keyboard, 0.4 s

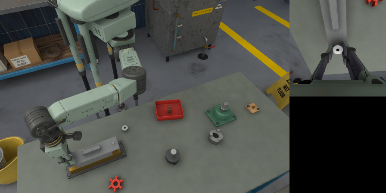R -307 709 302, 0 100 0, 28 0 -96, 26. Base. Camera 1670, -2 77 64, 100 2 0

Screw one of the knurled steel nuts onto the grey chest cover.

> e50 x4
